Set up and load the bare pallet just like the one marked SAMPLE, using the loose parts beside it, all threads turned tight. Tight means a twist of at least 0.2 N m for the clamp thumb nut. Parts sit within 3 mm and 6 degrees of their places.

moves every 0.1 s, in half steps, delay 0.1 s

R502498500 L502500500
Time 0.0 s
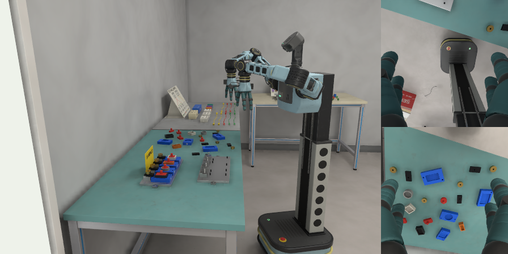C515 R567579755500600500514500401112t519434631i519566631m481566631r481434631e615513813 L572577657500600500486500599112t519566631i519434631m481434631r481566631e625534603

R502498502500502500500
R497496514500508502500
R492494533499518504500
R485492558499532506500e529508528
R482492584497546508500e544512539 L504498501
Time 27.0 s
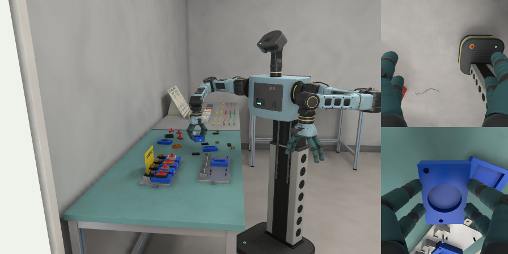C515 R507629688500600501589500545051t519467631i519534631m481534631r481467631e533557761 L612605536500600500439500580112t519566631i519434631m481434631r481566631e686556556

R554498339498444500500
R554498339498444500500
R554498341498444500500
R556498341498442500500e442504339
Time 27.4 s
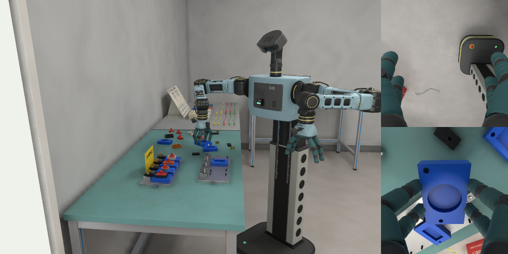C515 R516629659500600501568499573051t519467631i519534631m481534631r481467631e513559734 L612605536500600500439500580112t519566631i519434631m481434631r481566631e686556557

R556498341498442500500e459504334
R554498341498444500500e477502329
R554498341496444499500
R553500343496446499500
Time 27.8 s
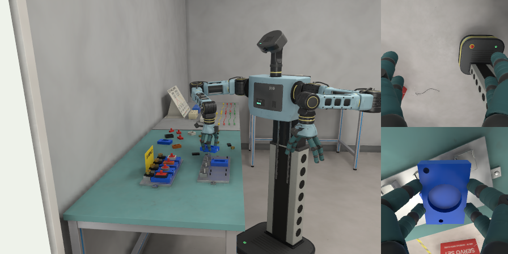C515 R523629637500600501546499589051t519467631i519534631m481534631r481467631e508559713 L613605535500600500439500580112t519566631i519434631m481434631r481566631e686556557

R550504359496450501500
R543514380498456502500
R532538414498468502500
R520558445496480499500
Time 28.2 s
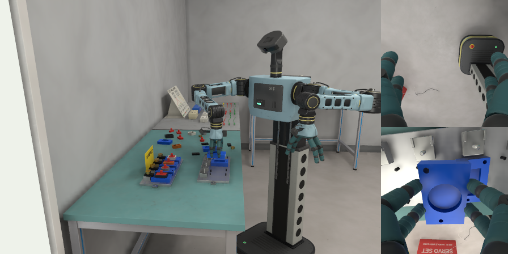C515 R531631615500600501521499598051t519467631i519534631m481534631r481467631e510561689 L613606535500600500439500580112t519566631i519434631m481434631r481566631e686556557

R511564474496490499500
R504556491e512524480
R502538498
hold
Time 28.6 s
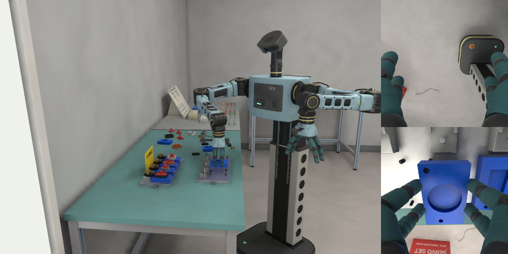C515 R533640610500600501514499599051t519467631i519534631m481534631r481467631e514566682 L613605535500600500439500580112t519566631i519434631m481434631r481566631e686556557

hold
hold
hold
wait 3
R499498504
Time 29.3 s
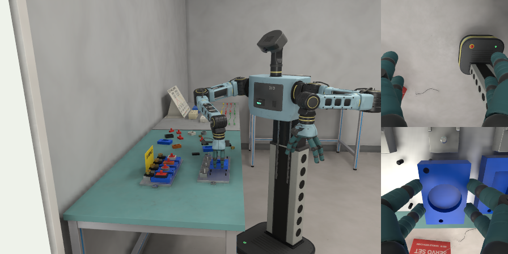C515 R533642610500600500514500599051t519467631i519534631m481534631r481467631e514567682 L613605535500600500439500580112t519566631i519434631m481434631r481566631e686556557

hold
hold
R499498504
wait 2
R500504502
R498508502
R499512504502498500500
R499512504
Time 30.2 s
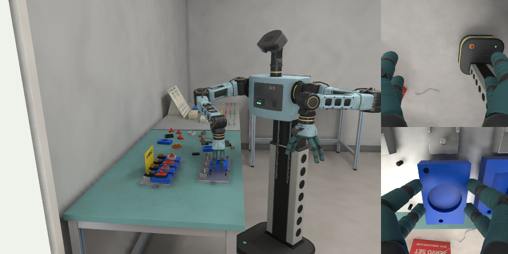C515 R532643610500600500514500599051t519467631i519534631m481534631r481467631e514567682 L613605535500600500439500580112t519566631i519434631m481434631r481566631e686556557

R501512504
R502514502
R502516502
R501516504
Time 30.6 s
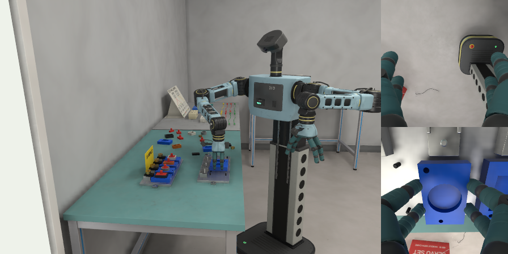C515 R532645610500600501514499599051t519467631i519534631m481534631r481467631e515569681 L613605535500600500439500580112t519566631i519434631m481434631r481566631e686556557

R499510504
hold
hold
hold
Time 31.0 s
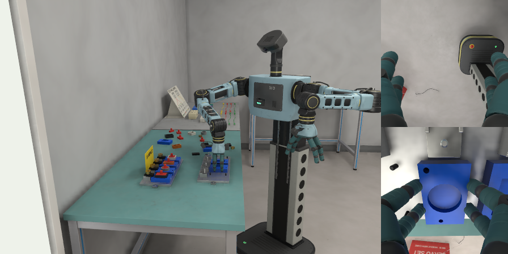C515 R532647610500600501514499599051t519467631i519534631m481534631r481467631e515569681 L613605535500600500439500579112t519566631i519434631m481434631r481566631e686556557

R501500504t500520496i500467490m500467490r500532490
Rt500507499i500488498m500488498r500511498
Rt500499500i500501500m500501500r500499500
Rt500497500i500503500m500503500r500497500
Rt500497500i500504500m500504500r500497500
hold
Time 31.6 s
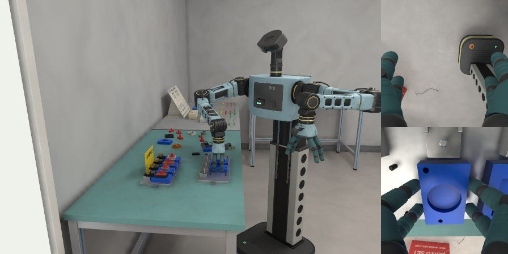C515 R532647610500600501514499599057t519463631i519537631m481537631r481463631e515569681 L613605535500600500439500580112t519566631i519434631m481434631r481566631e686556557

hold
hold
Rt500499500r500499500
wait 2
R499486504498502500500t500497500i500503500m500503500r500497500
R496466509498506500500
R485434526500518500500
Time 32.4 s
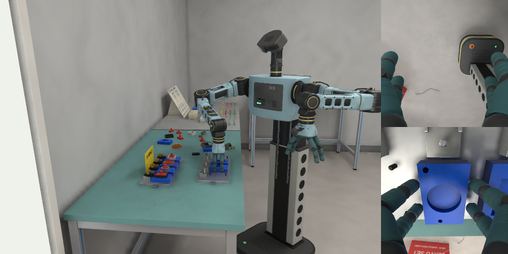C515 R532646610500600500514499599063t519460631i519539631m481539631r481461631e514568682 L613606535500600500439500580112t519566631i519434631m481434631r481566631e686556557

R473408548500532500500i500501500m500501500
R455400579500554500500e468446588
R440406607500574500500
R427434629500590500500
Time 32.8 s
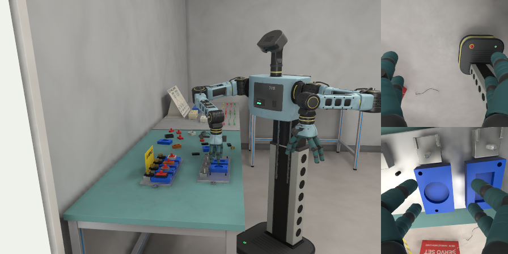C515 R527632618500600499533501594066t519459631i519541631m481541631r481459631e509561694 L613606535500600500439500580112t519566631i519434631m481434631r481566631e686556557

R419460640500598498500
R416482645502604498500
R416492647502604498500
R416496649502606498500e529492642
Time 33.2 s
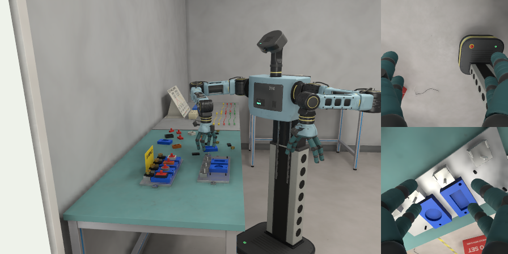C515 R516626636500600499572501570066t519459631i519541631m481541631r481459631e508559712 L613605536500600500439500580112t519566631i519434631m481434631r481566631e686556557

R416498649502606498500e538490633
R416500649502606498500
R416500649502606498500
R416500649502606500500
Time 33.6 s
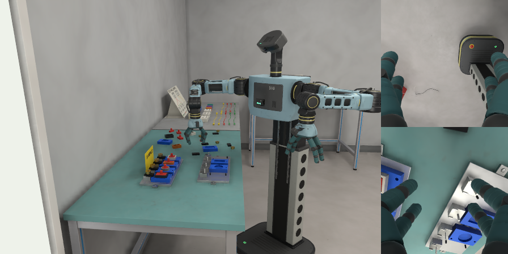C515 R500626662500600499599500511066t519459631i519541631m481541631r481459631e515558739 L613605536500600500439500579112t519566631i519434631m481434631r481566631e686556557

R415502651502606500500
R413506651502606500500
R414512649502604500500
R416520649502604500500
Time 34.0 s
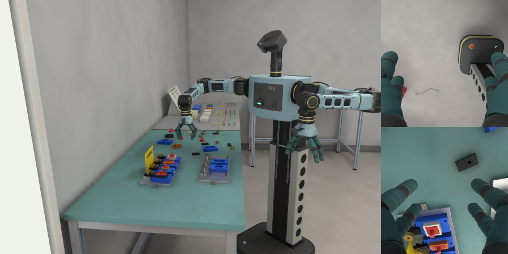C515 R486626685500600499589499455066t519459631i519541631m481541631r481459631e524558753 L613605536500600500439500579112t519566631i519434631m481434631r481566631e686556557

R416526649502604500500
R416528649502606500500
R416530649502606500500
R414530649502606500500
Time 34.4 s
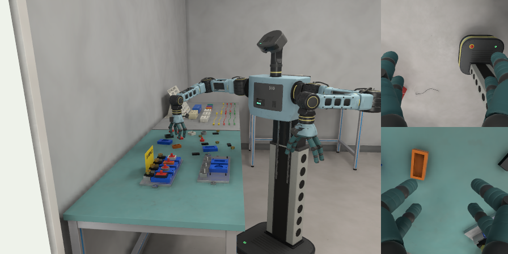C515 R472630708501600499550499413066t519459631i519541631m481541631r481459631e529558757 L612605536500600500439500580112t519566631i519434631m481434631r481566631e686556557

R416532647502604502500
R422530638502596502500
R431528621502586502500
R448522594502568502500
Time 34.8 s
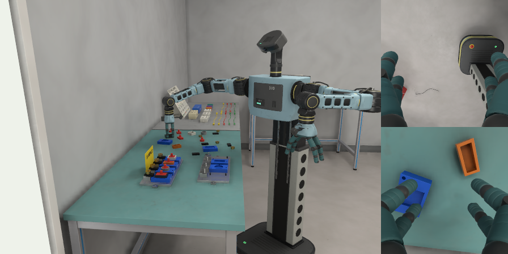C515 R458635731501600499497499400066t519459631i519541631m481541631r481459631e527559755 L612605536500600500439500580112t519566631i519434631m481434631r481566631e686556557

R463516566502548502500
R481508539502528502500
R490504519
hold
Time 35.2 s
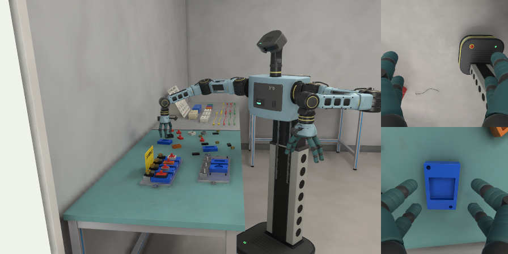C515 R452638741500600499472499404066t519459631i519541631m481541631r481459631e525560753 L612605536500600500439500580112t519566631i519434631m481434631r481566631e686556557

hold
hold
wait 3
R504498499
hold
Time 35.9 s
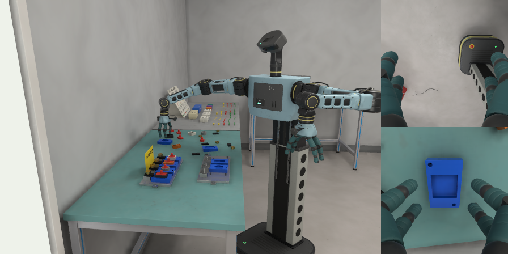C515 R452638742500600499470499405066t519459631i519541631m481541631r481459631e525560753 L612605536500600500439500580112t519566631i519434631m481434631r481566631e686556557

hold
R502498498
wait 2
R498518502502500500500
R493538505502500498500
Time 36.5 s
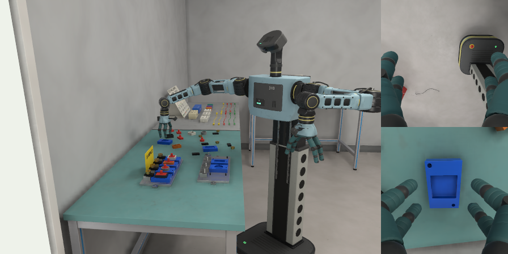C515 R452638741500600499470499405066t519459631i519541631m481541631r481459631e524560752 L612605536500600500439500580112t519566631i519434631m481434631r481566631e686556557

R493552505
R493552505
R497544504
R500530502
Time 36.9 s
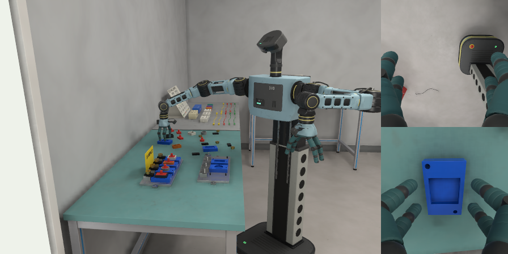C515 R451646742501600500470500405066t519459631i519541631m481541631r481459631e521564748 L612605536500600500439500580112t519566631i519434631m481434631r481566631e686556557

R502516500
hold
hold
R502500500t500507500i500494500m500494500r500507500
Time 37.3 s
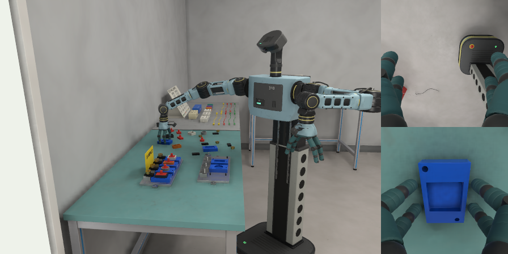C515 R450649742501600500470500405066t519459631i519541631m481541631r481459631e521565747 L612605536500600500439500579112t519566631i519434631m481434631r481566631e686556557

Rt500504500i500495500m500495500r500505500
Rt500512499i500482498m500482498r500519498
Rt500505500i500495500m500495500r500505500
Rt500503500i500496500m500496500r500504500
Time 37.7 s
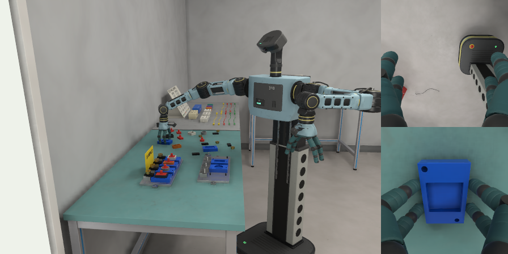C515 R450649742500600500470500405053t519465631i519535631m481535631r481465631e521565747 L612605536500600500439500580112t519566631i519434631m481434631r481566631e686556557

Rt500513498i500480496m500480496r500520496
Rt500523494i500464489m500464489r500535489
Rt500528492i500458484m500458484r500541484
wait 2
R502486498500498500500
R507468495500494500500
R517438483500482500500
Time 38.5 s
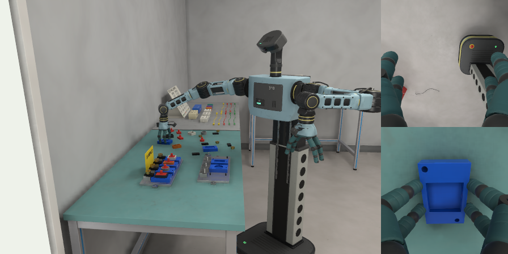C515 R450649742501600500470500405051t519467630i519534631m481534631r481467631e521564747 L612605536500600500439500580112t519566631i519434631m481434631r481566631e686556557

R532414467500466500500
R557404443500442500500
R577410423500420500500
R595432406500402500500
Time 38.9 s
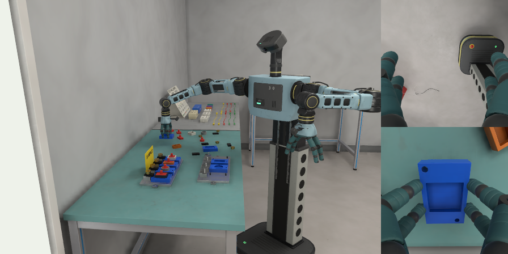C515 R456636736500600501491501400051t519467630i519534631m481534631r481467631e526560754 L612605536500600500439500580112t519566631i519434631m481434631r481566631e686556557

R605458395498390498500
R610478388498384498500
R610490386498380498500
R613496385498380498500
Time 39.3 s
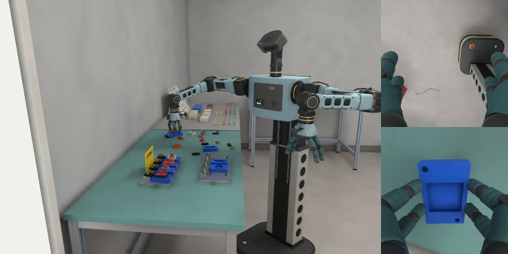C515 R474629717499600501555501417051t519467630i519534631m481534631r481467631e534556762 L612605536500600500439500579112t519566631i519434631m481434631r481566631e686556556

R613498385498380498500
R615500385498380498500
R615500385499380496500
R615500385501380496500
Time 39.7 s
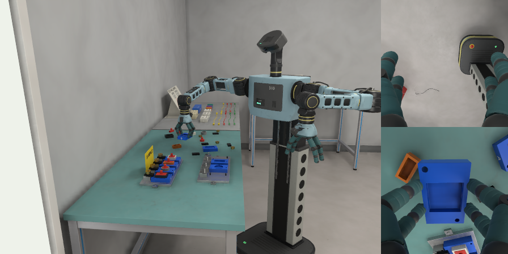C515 R492629699499600501595501468051t519467630i519534631m481534631r481467631e533556761 L612605536500600500439500580112t519566631i519434631m481434631r481566631e686556556

R613498385500380498500
R613498385498380498500
R613500385498380498500e439518436
R612500387498380498500e434518417
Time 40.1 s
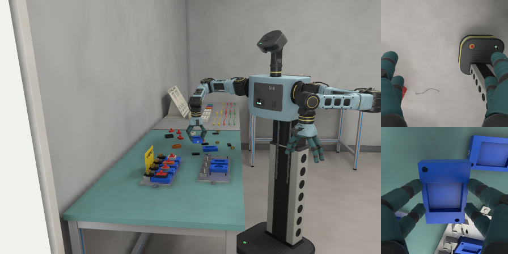C515 R507629683499600501597500525051t519467630i519534631m481534631r481467631e527559756 L612605536500600500439500580112t519566631i519434631m481434631r481566631e686556556

R612498387498380498500e431518400
R610498388498382498500e433520388
R607500392498386498500e440522375
R597506406498398498500e453522379
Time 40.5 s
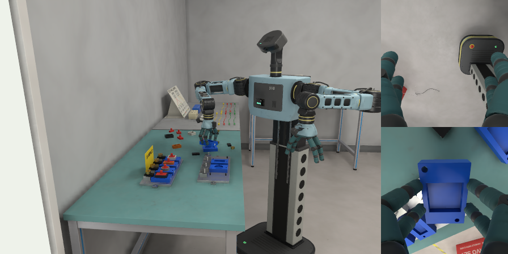C515 R525629664500600501561499579051t519467630i519534631m481534631r481467631e517562741 L612605536500600500439500580112t519566631i519434631m481434631r481566631e686556557

R580518421498414500500e465520392
R557540445498440500500
R537560466498462500500
R519562483
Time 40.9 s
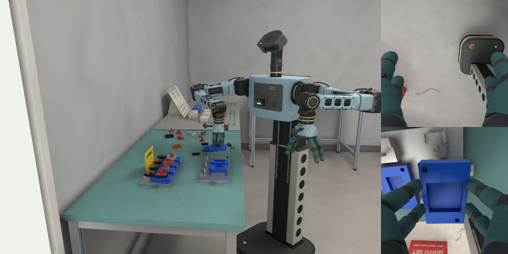C515 R537635651500600501518499598051t519467630i519534631m481534631r481467631e510567721 L613606535500600500439500580112t519566631i519434631m481434631r481566631e686556557

R509554494
R504534501498496500500
R502518502
hold
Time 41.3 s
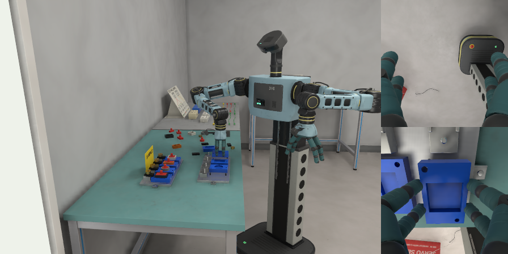C515 R538641650500600501514499599051t519467630i519534631m481534631r481467631e510569719 L613605535500600500439500580112t519566631i519434631m481434631r481566631e686556557

hold
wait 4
R499498504
hold
hold
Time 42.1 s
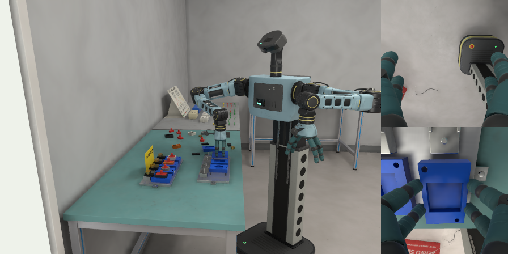C515 R538642650500600500514500599051t519467630i519534631m481534631r481467631e510570719 L613605535500600500439500580112t519566631i519434631m481434631r481566631e686556557

hold
R502504502500502500500
R502508500
R502510500
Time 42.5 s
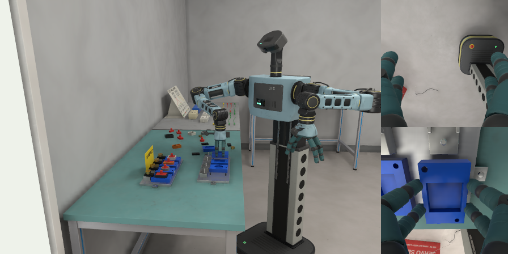C515 R538642650500600500514500599051t519467630i519534631m481534631r481467631e510570719 L613605535500600500439500580112t519566631i519434631m481434631r481566631e686556557

R500510502
R500512502
R502516502
R502516502
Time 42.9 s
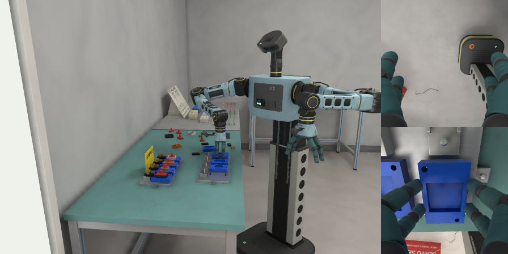C515 R538644650500600500514500599051t519467630i519534631m481534631r481467631e510571719 L613605535500600500439500580112t519566631i519434631m481434631r481566631e686556557

R502516502
hold
hold
hold
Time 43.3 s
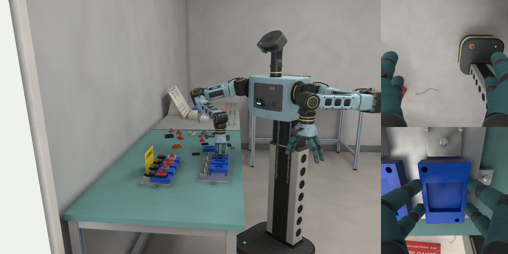C515 R538647650500600500514500599051t519467630i519534631m481534631r481467631e510572719 L613605535500600500439500580112t519566631i519434631m481434631r481566631e686556557

hold
Rt500520496i500468490m500468490r500531491
Rt500507499i500488498m500488498r500511498
Rt500499500i500501500m500501500r500499500
Rt500497500i500503500m500503500r500497500
Rt500496500i500504500m500504500r500496500
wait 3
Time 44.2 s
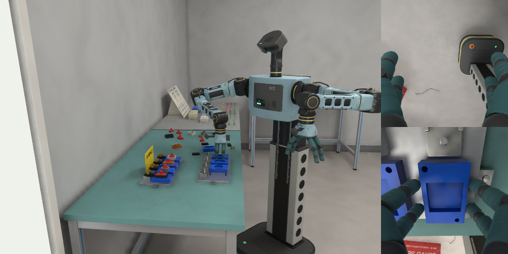C515 R538647650500600500514500599062t519461631i519539631m481539631r481462631e510572719 L613605535500600500439500580112t519566631i519434631m481434631r481566631e686556557

hold
Rt500499501
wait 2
R499488504
R499474504t500498500i500502500m500502500r500497500
R497448506500504502500
R492430509502510500500
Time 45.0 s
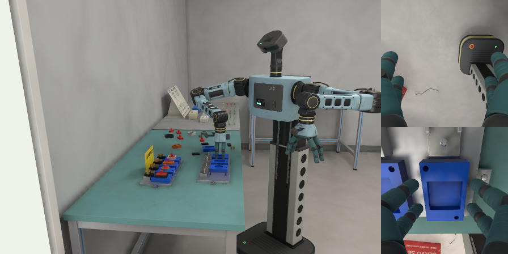C515 R538643650500600500515500599064t519460631i519540631m481540631r481460631e510570719 L613605535500600500439500580112t519566631i519434631m481434631r481566631e686556557

R476428520502526500500
R460440531500542500500
R445462543500558500500
R438480550500566500500
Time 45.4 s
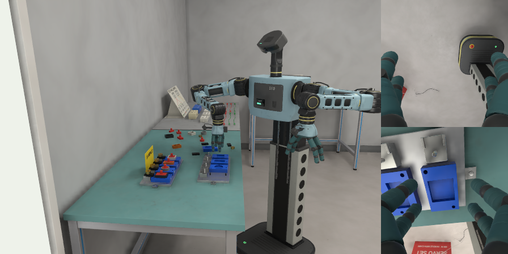C515 R532633654499600500534500594065t519459631i519541631m481541631r481459631e511566727 L613606535500600500439500580112t519566631i519434631m481434631r481566631e686556557

R445492543500558500500
R459498533500544500500
R476500520
R490500510502512500500
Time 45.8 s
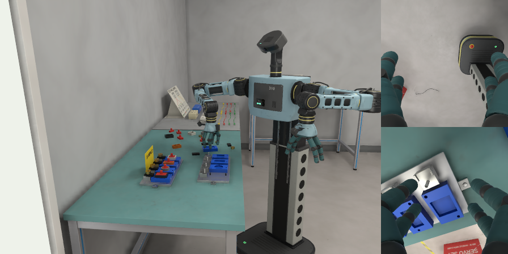C515 R525632660500600500558500582065t519459631i519541631m481541631r481459631e514564734 L613605536500600500439500579112t519566631i519434631m481434631r481566631e686556557

hold
hold
hold
B500501499
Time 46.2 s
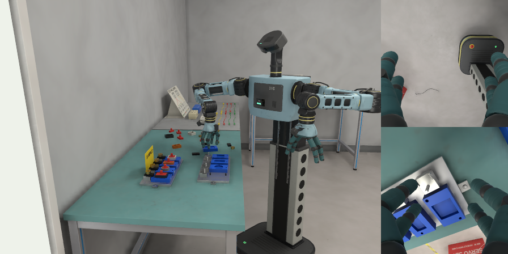C515 R525632660500600501559499580065t519459631i519541631m481541631r481459631e514564734 L613605535500600500439500580112t519566631i519434631m481434631r481566631e686556557

B502507493
B506520482
B510533470
B513543461
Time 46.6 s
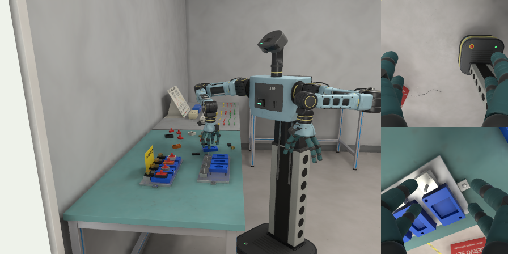C515 R526632659500600500564500577065t519459631i519541631m481541631r481459631e520564732 L608605530500600499444501583112t519566631i519434631m481434631r481566631e683556546

B516550455
B517553452
B516550453
B514544458
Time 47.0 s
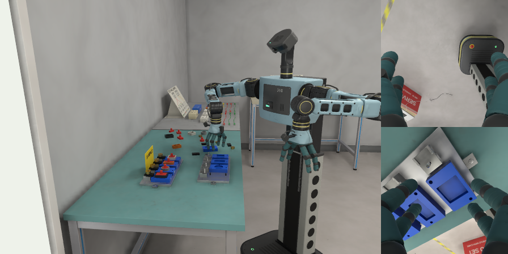C515 R533632649500600501574499568065t519459631i519541631m481541631r481459631e537564724 L596606509500600500456500590112t519566631i519434631m481434631r481566631e671556517

B511535467
B507523479
B502509491
hold
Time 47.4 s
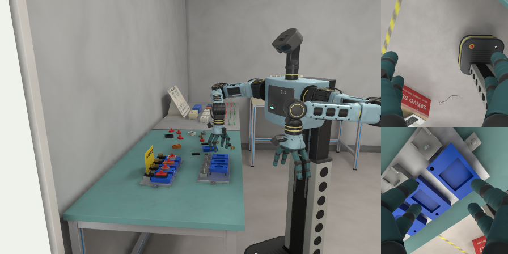C515 R536632645500600501578499562065t519459631i519541631m481541631r481459631e545564721 L588606501500600500462500593112t519566631i519434631m481434631r481566631e664556503

hold
hold
hold
hold
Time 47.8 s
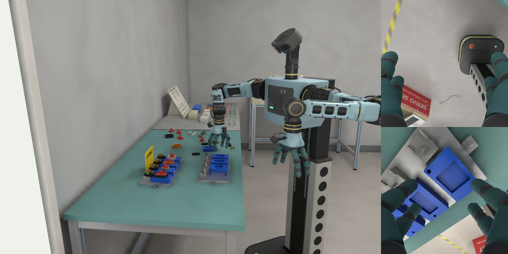C515 R536632646500600501578499562065t519459631i519541631m481541631r481459631e545564720 L588605503500600500462500593112t519566631i519434631m481434631r481566631e665556504

hold
hold
hold
hold
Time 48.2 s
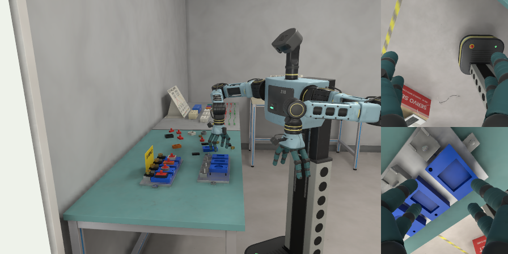C515 R536632646500600501578499562065t519459631i519541631m481541631r481459631e545564720 L588605503500600500462500593112t519566631i519434631m481434631r481566631e665556504

hold
hold
R500500510500510500500
R498500522500524500500
